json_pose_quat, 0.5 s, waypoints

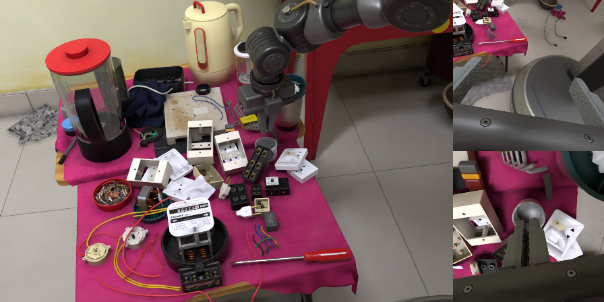R 269 -590 91, 3 -14 -99, -97 -25 0, 5. L 369 46 311, -45 -74 -49, -87 50 5, 110. Camera 371 296 808, -1 -75 -66, -99 8 -9
{"right": {"position": [0.269, -0.590, 0.091], "rotation": [0.044, 0.790, -0.610, 0.055], "gripper": 0.005}, "left": {"position": [0.369, 0.046, 0.311], "rotation": [0.446, 0.444, -0.741, 0.233], "gripper": 0.110}}

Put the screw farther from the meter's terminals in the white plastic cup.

{"right": {"position": [0.270, -0.589, 0.049], "gripper": 0.000}}
